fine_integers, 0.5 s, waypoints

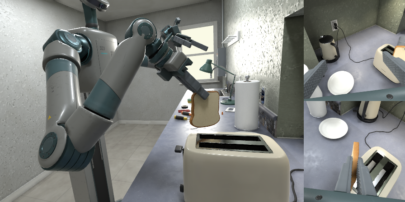R 590 -245 1237, 58 40 -71, 58 -81 2, 11. L 570 145 1418, 70 -55 -45, -56 -82 12, 128. Camera 597 -780 1336, -31 93 -20, 95 29 -9
59035,-24489,123698,-25819,-8383,-10790,1059,57001,14521,141833,22991,-6113,13446,12800

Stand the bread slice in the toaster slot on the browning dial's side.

65150,-33156,123733,-29080,-8,-12007,1028,56995,14540,141825,22982,-6113,13453,12800
